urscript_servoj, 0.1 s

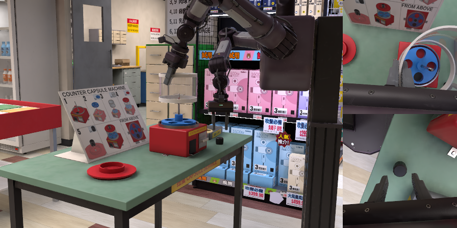R joints 100 38 -124 130 -63 -11 -108, 315 -140 79, 0 0 -100, 96 27 0, 46. L joints 130 37 -115 118 -66 6 -23, 496 106 301, 38 -9 -92, -24 -97 -1, 4. Torso joints 719. Base. Camera 66 1577 420, 27 -95 -16, -96 -27 1
servoj([1.7482, 0.6579, -2.1598, 2.2614, -1.1025, -0.1852, -1.8932]) # right
rq_move(148) # right
servoj([2.2680, 0.6401, -2.0043, 2.0634, -1.1492, 0.1117, -0.4044]) # left
rq_move(245) # left
set_torso([0.719])
set_base([0.000, 0.000, 0.0000])

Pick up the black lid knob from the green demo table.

servoj([1.7479, 0.6603, -2.1602, 2.2632, -1.1004, -0.1882, -1.8924]) # right
servoj([2.1924, 0.6324, -2.0397, 2.0710, -1.0823, 0.0237, -0.4306]) # left
rq_move(255) # left
